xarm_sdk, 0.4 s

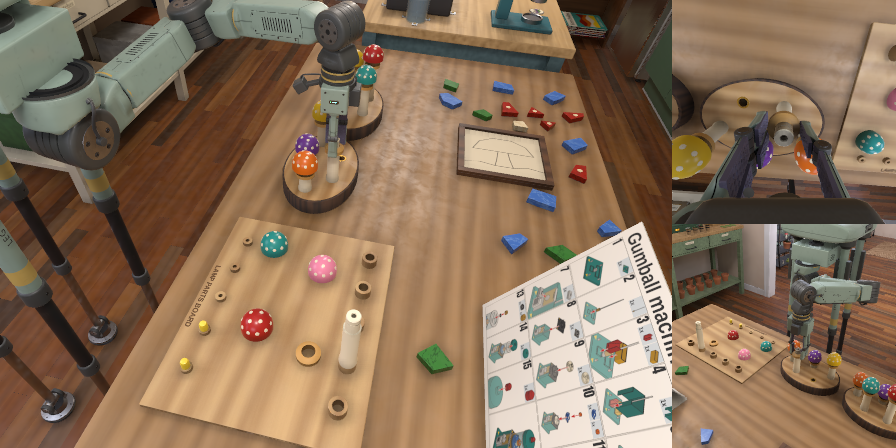R 660 203 137, 0 1 -100, 3 -100 -1, 40. Base. Camera 759 -581 689, -7 70 -71, 99 15 5
arm.set_servo_cartesian([659.6, 203.2, 136.7, -179.7, -0.2, 1.5])
arm.set_gripper_position(280)
base.move(0.0, 0.0, 0.0)

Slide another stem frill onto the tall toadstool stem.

arm.set_servo_cartesian([659.5, 203.2, 135.7, -179.7, -0.1, 1.5])
arm.set_gripper_position(367)
